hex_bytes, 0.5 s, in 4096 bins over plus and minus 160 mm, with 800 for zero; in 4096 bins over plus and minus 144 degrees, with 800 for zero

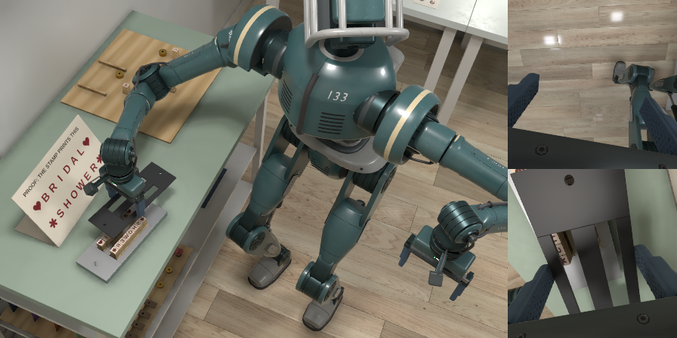R -260 1368 935, 0 100 1, -80 -1 59, 87. L 417 1154 625, 0 100 0, -78 0 63, 110. Base. Camera 1456, 4 79 61, 100 -5 0

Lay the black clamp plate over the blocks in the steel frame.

B6C6D19237FD7FF7CC4B7800800800800800800000800800800
